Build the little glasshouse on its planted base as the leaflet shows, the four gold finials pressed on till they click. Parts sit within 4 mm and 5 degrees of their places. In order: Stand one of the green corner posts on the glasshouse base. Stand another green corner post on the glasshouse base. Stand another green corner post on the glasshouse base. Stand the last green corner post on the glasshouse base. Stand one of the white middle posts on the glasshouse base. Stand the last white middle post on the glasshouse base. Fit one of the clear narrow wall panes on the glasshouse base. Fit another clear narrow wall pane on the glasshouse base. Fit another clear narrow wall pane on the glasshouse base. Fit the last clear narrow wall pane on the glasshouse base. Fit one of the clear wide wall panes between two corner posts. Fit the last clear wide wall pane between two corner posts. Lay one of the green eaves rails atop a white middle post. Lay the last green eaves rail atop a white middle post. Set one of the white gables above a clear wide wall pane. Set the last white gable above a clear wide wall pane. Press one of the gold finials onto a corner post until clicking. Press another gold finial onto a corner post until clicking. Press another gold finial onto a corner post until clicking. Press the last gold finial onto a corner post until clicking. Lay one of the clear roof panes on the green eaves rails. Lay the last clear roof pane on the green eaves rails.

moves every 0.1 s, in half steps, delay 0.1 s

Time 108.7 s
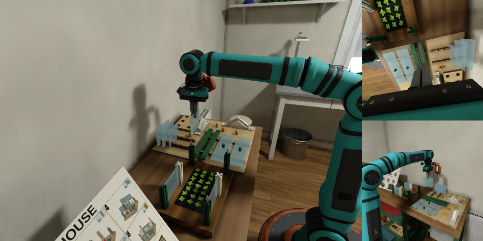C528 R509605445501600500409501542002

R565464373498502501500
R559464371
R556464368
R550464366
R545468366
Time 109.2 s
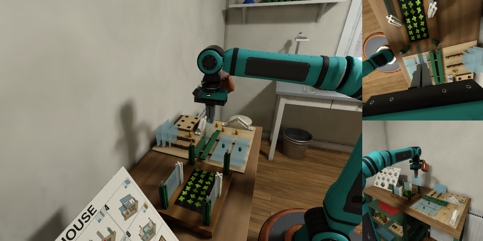C528 R522598419500600500410500543002

R538484376498500501500
R531502392
R520522426
R512530459
R504524485
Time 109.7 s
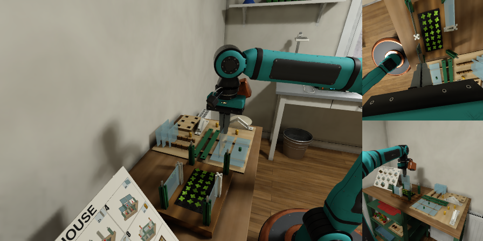C528 R530596395500600500410500543002

hold
R502502499
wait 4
R503498501
hold
hold
R502508499
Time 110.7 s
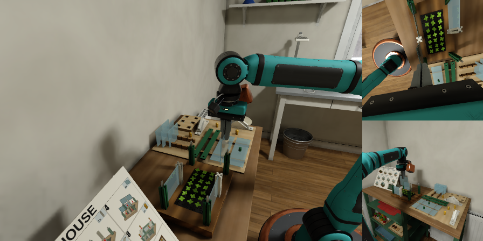C528 R530599393500600499410500543002

R501520497503502501500
R501534497
R501542497
R502548499500500500500
R502550499
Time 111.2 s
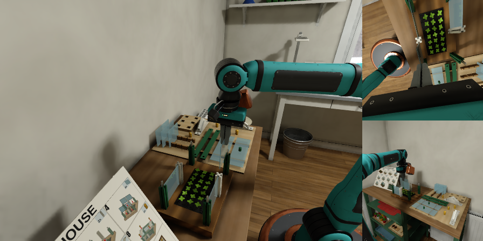C528 R530605393500600500410500543002

R502560499
R504570498
R502582499
R504586498
R502584499
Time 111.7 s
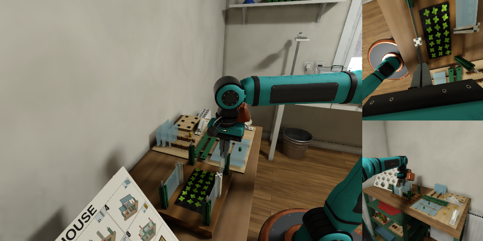C528 R530619393500600500410500543002

R502576499
R502556499
R503534501
R503516501
hold
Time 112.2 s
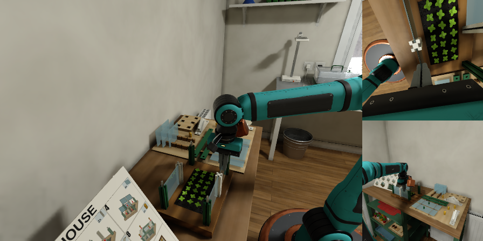C528 R530632393500600500410500543002

hold
R502498499
hold
R502498499
hold
R502498499500500500513
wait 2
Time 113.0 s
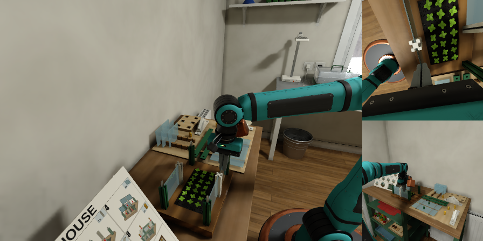C528 R530632393500600500410500543012

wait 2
R503488501
R501476502
R500446504
R495418509
R482410535
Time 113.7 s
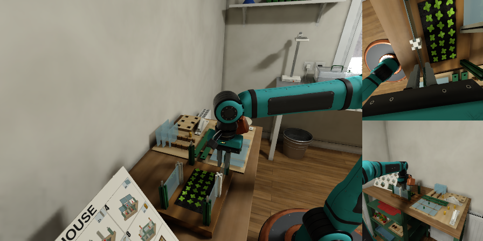C528 R530628393500600500410500543015

R463422567
R445454598
R432482617
R429500625
R428508628500498500503
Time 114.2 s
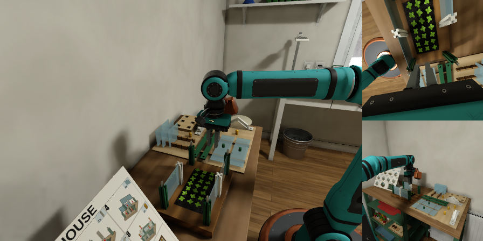C528 R521616409500600499410500543015

R428510628
R428510627
R428510629
R427510628
R427510628
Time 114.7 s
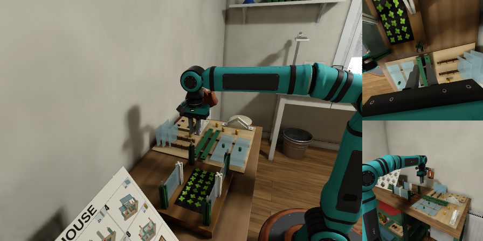C528 R506618435500600499409501542018

R427510628
R427508628
R428508626
R432510620
R437510611
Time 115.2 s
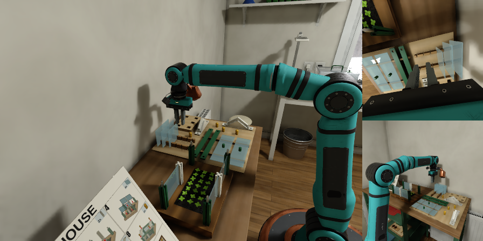C528 R490620461500600499409501542018

R453516584
R470522554
R487520524
hold
hold
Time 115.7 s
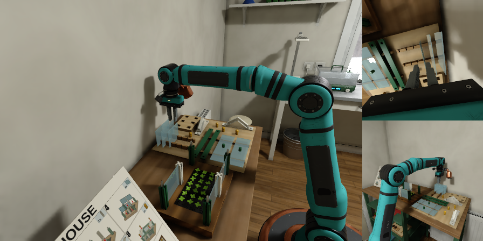C528 R482624475500600499409501542018

hold
hold
hold
R501498497
R500498496
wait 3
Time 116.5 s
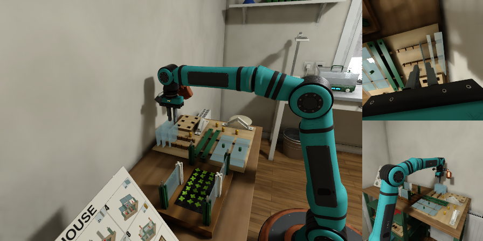C528 R482624475500600500409500542018

R502506499500498500500
R502518499
R501538497
R501552497
R501556497
R502550499
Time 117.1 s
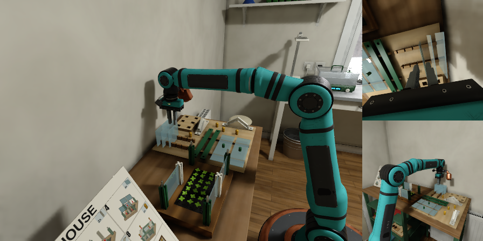C528 R482628475500600499409500542018

R502538499
R502526499
hold
R501504497
hold
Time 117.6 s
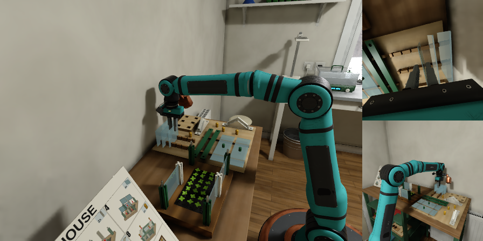C528 R482638475500600499409500542018

R501498497500500500482
hold
hold
hold
R502496499
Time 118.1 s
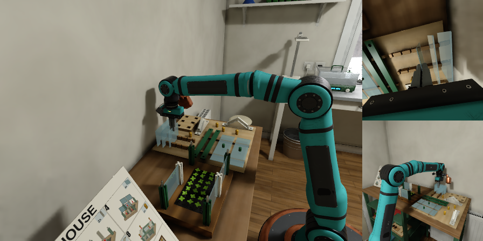C528 R482638475500600499409500542002

R502486499
R501472497
R502454495
R505440487
R511434462
R518432433
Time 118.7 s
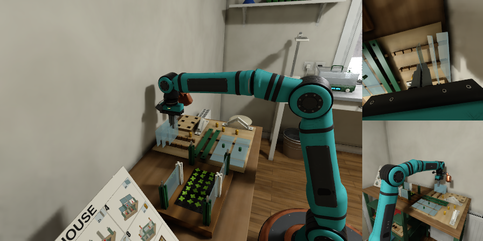C528 R482633474500600499409500542002

R522432404
R526430387
R527430380
R527428377500502500500
R530428378
